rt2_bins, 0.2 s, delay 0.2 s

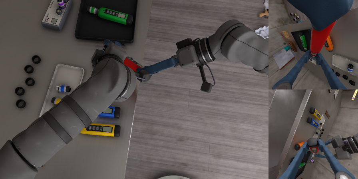R 583 -1 136, 23 80 -56, -26 60 76, 34. L 701 79 123, 70 -11 -70, -44 71 -55, 20. Camera 326 143 798, 31 -13 -94, -37 -93 1

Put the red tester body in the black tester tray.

0 126 128 127 127 129 129 205 132 132 129 129 127 130 255
